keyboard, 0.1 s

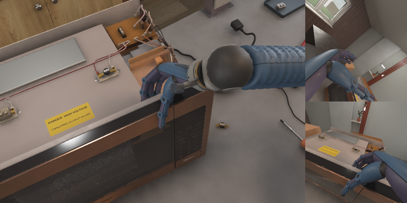R -41 684 467, -47 85 -23, -44 0 90, 57, tips 14 -9 143, 23 68 142, 6 57 142, -11 57 137. L -128 400 48, -26 -9 96, 97 -5 25, 116, tips 15 27 139, 23 -111 142, 6 -111 142, -11 -111 137. Camera 1037, -5 82 58, 100 6 0

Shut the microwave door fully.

R> d1 r8 z5 thumb 0 -5 -2 index 0 4 -1 middle 0 3 0 ring 0 3 0
